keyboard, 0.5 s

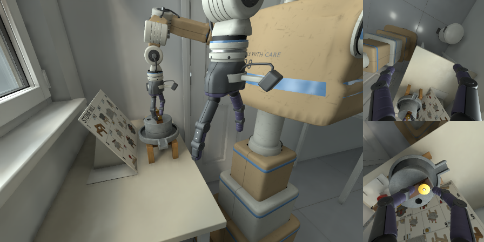R -104 266 647, -1 100 2, -27 1 -96, 37, tips 0 -27 146, 0 27 146. L 75 173 290, 0 100 0, -74 0 -68, 126, tips 0 73 146, 0 -72 147. Base. Camera 469, -1 42 91, 100 3 0

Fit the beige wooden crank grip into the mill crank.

R> r11 s1 x1
